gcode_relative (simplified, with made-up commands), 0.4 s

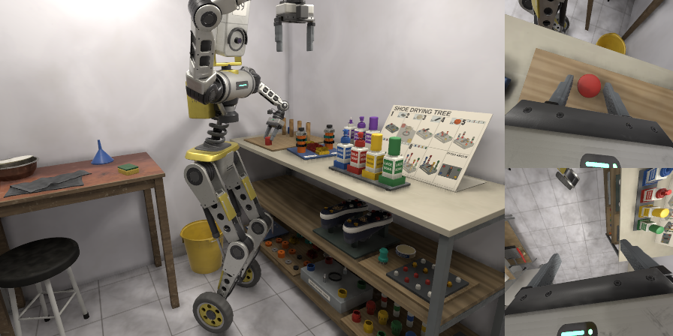R 406 -225 1291, 0 0 -100, 57 82 0, 110. L 35 498 835, -30 -44 -85, -82 57 0, 56. Base. Camera 704 -1265 1231, -39 87 -30, 92 39 -4

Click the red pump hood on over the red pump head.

T2 G91 G1 X0.1 Y0.0 Z0.0 A0.2 B0.2 C-0.2 S0.0
